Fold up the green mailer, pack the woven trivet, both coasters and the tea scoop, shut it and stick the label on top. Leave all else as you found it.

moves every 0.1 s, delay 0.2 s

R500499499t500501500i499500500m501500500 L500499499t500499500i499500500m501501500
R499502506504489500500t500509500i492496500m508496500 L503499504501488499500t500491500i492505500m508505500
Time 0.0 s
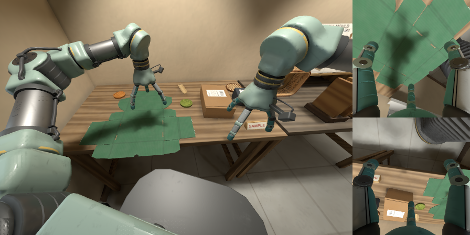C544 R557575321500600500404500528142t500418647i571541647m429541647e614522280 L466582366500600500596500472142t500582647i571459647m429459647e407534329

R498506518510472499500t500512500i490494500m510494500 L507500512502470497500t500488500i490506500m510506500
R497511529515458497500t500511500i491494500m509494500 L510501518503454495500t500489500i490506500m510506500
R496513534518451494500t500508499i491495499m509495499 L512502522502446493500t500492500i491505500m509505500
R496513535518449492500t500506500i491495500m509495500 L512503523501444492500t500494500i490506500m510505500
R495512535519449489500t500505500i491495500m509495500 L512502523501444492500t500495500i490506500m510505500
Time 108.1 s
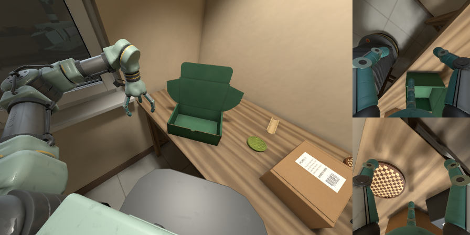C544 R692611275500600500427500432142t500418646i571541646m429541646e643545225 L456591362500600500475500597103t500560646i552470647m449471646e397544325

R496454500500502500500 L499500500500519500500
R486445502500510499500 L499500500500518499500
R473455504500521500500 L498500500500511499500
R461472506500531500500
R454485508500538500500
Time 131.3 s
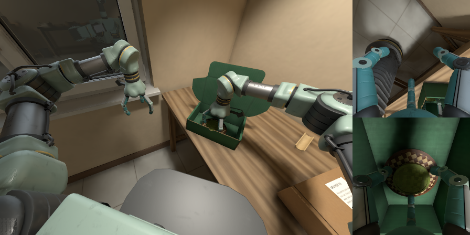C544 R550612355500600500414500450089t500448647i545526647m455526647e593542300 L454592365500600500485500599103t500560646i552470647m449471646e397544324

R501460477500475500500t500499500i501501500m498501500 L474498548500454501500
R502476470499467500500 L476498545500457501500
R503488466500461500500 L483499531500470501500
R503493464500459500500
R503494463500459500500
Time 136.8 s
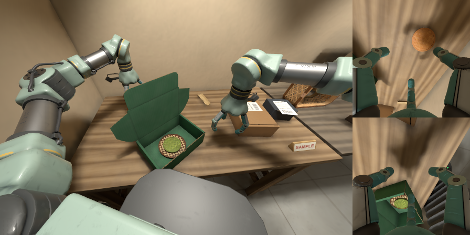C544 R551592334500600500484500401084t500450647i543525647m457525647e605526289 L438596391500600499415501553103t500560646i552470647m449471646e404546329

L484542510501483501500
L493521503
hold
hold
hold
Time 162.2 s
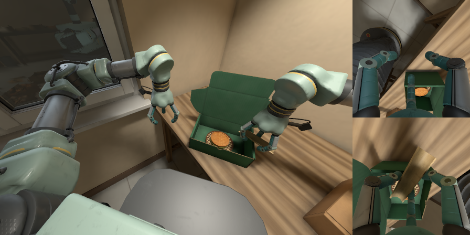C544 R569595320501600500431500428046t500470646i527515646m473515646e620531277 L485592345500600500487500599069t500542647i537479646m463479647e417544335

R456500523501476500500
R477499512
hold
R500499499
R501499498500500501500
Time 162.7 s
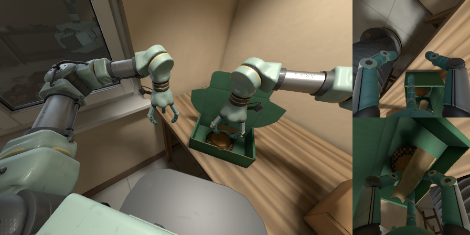C544 R550596331501600500461500408046t500470646i527515646m473515646e606530289 L485592345500600500487500599069t500542647i537479646m463479647e417543334

hold
hold
R501518501
R502536502
R503542501
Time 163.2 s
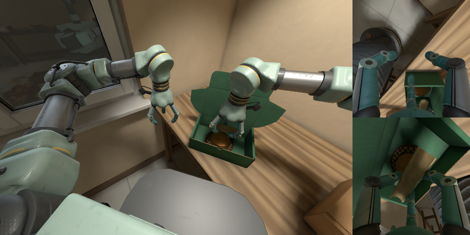C544 R550596331500600500462500408046t500470646i527515646m473515646e606531290 L485592345500600500487500599069t500542647i537479646m463479647e417544335

R502533500
R501518499t500496501i503502501m497502501
Rt500489501i509505501m491505501
Rt500484500i513508501m487508501
R500499499i511507500
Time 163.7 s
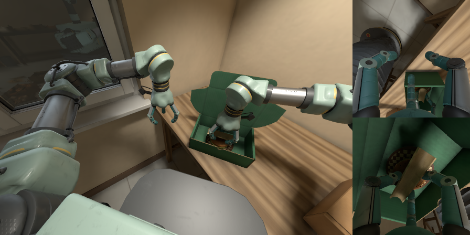C544 R550610331500600500462500408049t500468647i528516646m472516646e607540291 L485592345500600500487500599069t500542647i537479646m463479647e417544335

Ri507504500
Rm497502500
hold
hold
hold
hold
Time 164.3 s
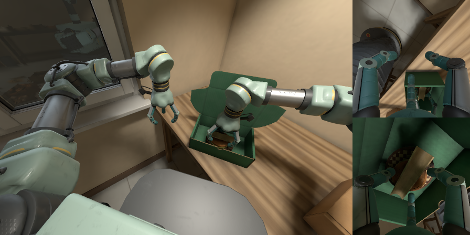C544 R550610332500600500462500408078t500453646i540523647m459523647e607540291 L485592345500600500487500599069t500542647i537479646m463479647e417544335

hold
R501499499
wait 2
R501474498t500501500i499499500m501499500 L512483497497498493500
R502450495501501501500t500508499i490494498m510494498 L522469495494497486500e504505502
R513436489502506504500t500503500i497498500m503498500 L521470495494497487500e504505502
R527441479503512508500t500507500i492495499m509495499 L512483496
R542450472503518512500t500500501i502501501m499501501
R552457467504521516500 L504495498499500498500
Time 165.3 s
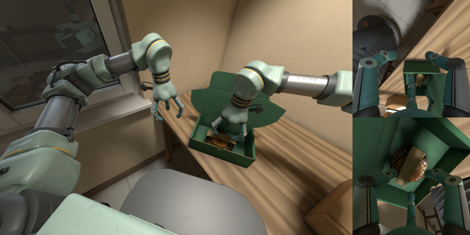C544 R554592329496600502456500410066t500458646i535520646m465520646e613530284 L492584344513599495485507599069t500542647i537479646m463479647e418544335

R555462465503523518500 L514482496497498492500
R555464464502523519500 L525468495493497485500
R553464467501523519500 L533457499490496480500
R553464472500522520500 L534455506489496478500
R551465488499519522500 L530459521488496478500
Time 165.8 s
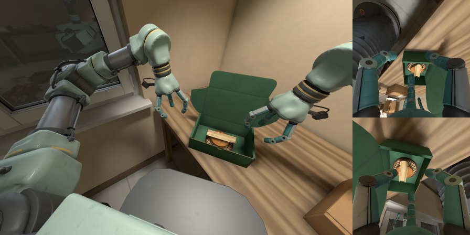C544 R576575315472595512430488429068t500458647i536521647m464521647e634533254 L499575343527596488484516597069t500542647i537479646m463479647e420545336

R548466507500515523500 L526465536487496479500
R542470530501510523500e501504499 L521472549487497480500
R536475546503506522500e495501520 L520478555489497482500
R526481558503503518500 L525484555492498486500
R515486562503502514500 L533489548495498490500
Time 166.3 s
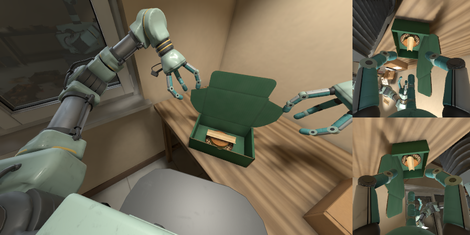C544 R596561320445581520425463445068t500458647i536521647m464521647e639537243 L512560358555579474487539591069t500542647i537479646m463479647e428547339

R493492556504500509500 L542496527498500493500
R472499545505499506500 L547502505500501494500
R454502533506498504500 L549505487501502494500
R449504524506498504500 L545506480501502493500
R461502514 L531504484
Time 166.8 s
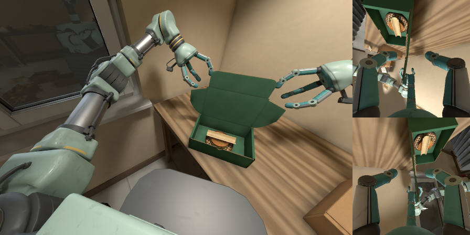C544 R592559343433571524432455442068t500458647i536521647m464521647e632538260 L530558369564571470493544589069t500542647i537479646m463479647e446545340

L515502492501500497500
R493499501
R498499499501500500500
hold
hold
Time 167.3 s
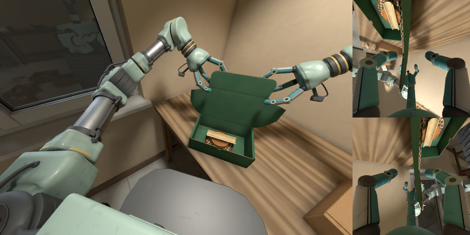C544 R582560347431568526434456440068t500458647i536521647m464521647e630540264 L538560365567568470496544590069t500542647i537479646m463479647e450549341

hold
R499498499
R498498499 L498499498
L497499498
hold
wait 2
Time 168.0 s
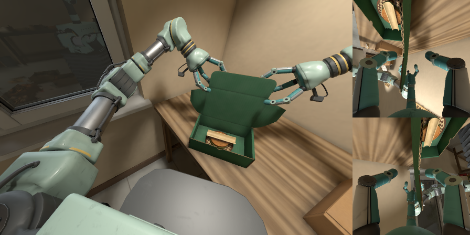C544 R582560347431568526434456440068t500458647i536521647m464521647e630540264 L538560365567568470496544590069t500542647i537479646m463479647e450549341

R497494501508491497500 L502494499508509496500
R495490503517483494500 L505490498516517492500
R492488502524478491500 L506488496523522489500
R491490499526478489500 L504491493526522489500e503500500
R490493495528480487500 L502493490528520489500
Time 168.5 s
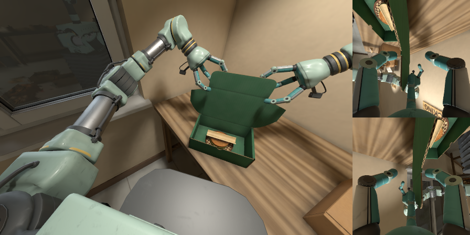C544 R581557348431568526442470424068t500458647i536521647m464521647e630539265 L539558365567568470513530595069t500542647i537479646m463479647e451547341

R490495492528482486500 L499496488530519490500
R490499490528482484500 L498500486531518492500m501500500
R491503489526482482500i499497500 L497503486532518494500i499502501m501499500
R492507489523482479500 L496508487531518498500i500504501
R495511490517483477500i500495500 L495512489528517503500i500505501m502497500
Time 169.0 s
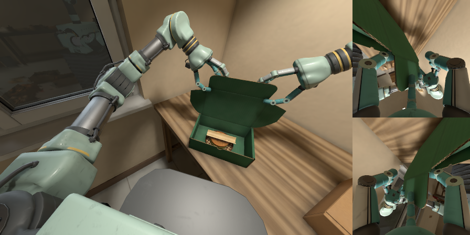C544 R578556345438570535466516407069t500458647i536524647m463520647e632540261 L540556361569570481541484590069t500542647i536476646m462481647e446549341

R499515489506490481500i501495500m501503500 L492515492518510509500i501505500m503496500
R503518488495500486500i502495500 L488518495506500513500i503505500m503496500
R507520487485511494500i503495500m503505500 L485520497494489516500m505496500
R509519486479520498500i503496500 L483520497487480517500i504503500m506495500
R509517486479526497500m506504499 L483518497487473517500
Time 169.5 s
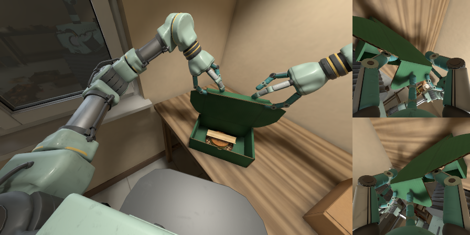C544 R578562340452581534481528406069t500458647i535520647m460520647e633537259 L536562358558581490553472580069t500542647i536481647m459481646e443546341

R507514487481530494500i501501500m507502499 L485515497491470518500i500498500m509497500
R505511489485532490500i500503500m508500499e494481503 L487512496497468518500i499497500m509499500
R503510491489533487500m507498499e492480506 L489510497501467517500m510500500
R505509493492533485500i500502500m507497500 L490510499504465516500m510502499
R506508496494534485500m505497500 L491509502506465514500m507503499
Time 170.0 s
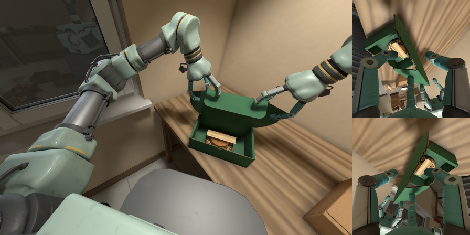C544 R582569335473592528443508418069t500458647i536520647m463525646e632532259 L530569356539592501519491598070t500542647i536480647m463475647e444541341

R507505499495534486500m504497500 L492506505507465514500m505503499e520485498
R506503500495534487500 L494503505506466513500m503502500e524484497
R500500497494534492500m502496500 L497500498501466510500e525483496
R493498494492534497500 L500498491496466507500t500499500m500502500
R486496493492534502500t500501499 L504496485493466504500m497504500
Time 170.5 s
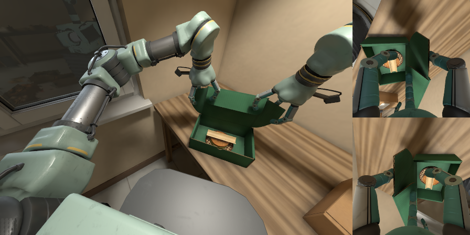C544 R585572334505597525413517454068t500457647i536520647m468525646e626524265 L527572358514597521471483594066t500543647i536479647m470476646e451534339

R480495494492533504500m499496500 L509495481491467503500m495505500
R475495496493531506500t500502499m496497500 L513496480491469501500t500498500m495502501
R472496498493528507500t500505499m493497501 L517496479491473500500t500496499m493501501
R470496501496519507500m491498501 L520496479493481498500m491501501
R471496503499511506500t500507499m490498501 L521497481495490496500t500494499m491501501
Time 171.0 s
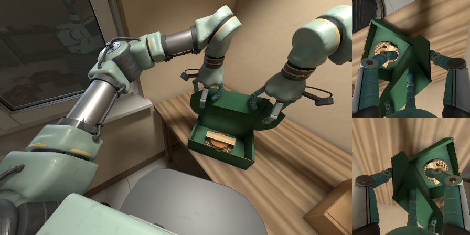C544 R578570331508599510400508498066t500454647i536520647m471520646e619521273 L530571351502599513431492572067t500546647i536479647m470479646e461530337

R478497503t500508499m490499501 L515497487t500493499m491500500
Rt500508499m491500500 L508498493t500493499m492499500
Rt500508500m492502501 Lt500493499
Rt500507500m494503501 Lm495498500
Rm495503501 Lt500493499
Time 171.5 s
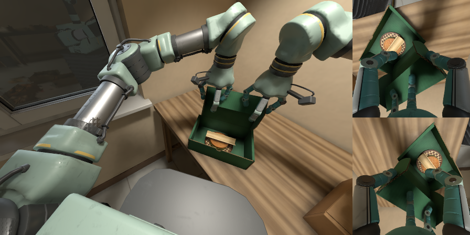C544 R570570332504600509400503508068t500457646i536520647m463517646e616522277 L536570347504600509424497565069t500544647i536479647m462481646e467531337

R498499499501497502500t500506499i501501500m494504500 L500499497499502498500t500494499i501499500m496497501
R498498494505491507500t500505499m494505500 L496498495498509492500
R498496488509483512500t500504499i502502500m494505500 L491496492497517486500t500495499i502499500m496496501e472526510
R498495484513478516500t500503499m497503500 L488495490497523481500m499498500
R497495484514477518500t500501499i503502500m501502500 L488495489497524478500t500498499i503498500
R498494487513486522500t500500499m502500500 L490494492494515476500i503498500
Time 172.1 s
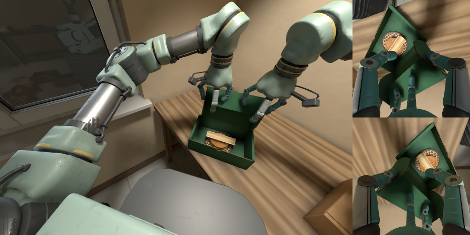C544 R570569330494599514400494497074t500457647i537522647m457523647e623526271 L534570345514599506432505573074t500544647i537478647m458477647e459537339

R500493492509497526500t500499499i504502500m500501500 L492493495488504475500t500501500i504498500m499499500
R501492495505505530500t500499500 L494492498482496475500i503498500
R501492496502507531500t500498500i504502500m498502500 L495492498480493477500t500502500i504498500m498498500
R499494494500508528500t500498500i504502500m498502500 L495494497480493480500t500502500i504498500m497498500
R497497492498508524500t500497500i504502500m497502500 L494497494481493484500t500503500
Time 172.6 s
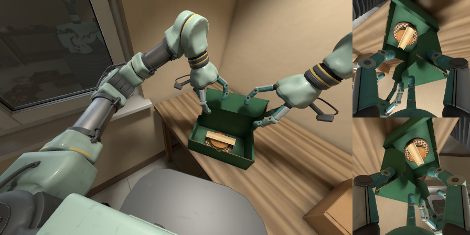C544 R569567326459587527409462485081t500451646i541524647m457524647e634542257 L532567342547588489447537576080t500548647i541476647m458476647e446556341

R496499490497507520500t500496500i504502500m496502500 L494499491483493487500t500504500i504498500m496497500
R495501489496507518500t500496500i503502500 L494501489485493489500t500504500i503498500
R494504487498507516500t500495500i504503500m496502500 L493504488487493490500t500505500i504497500m495497500
R493507486499508514500t500496501i504502500m496502500 L493507487489492490500t500504500i504498500
R493510484501510512500t500496501i505503500m495503500 L492510485491491490500t500505500i505497500m495497500
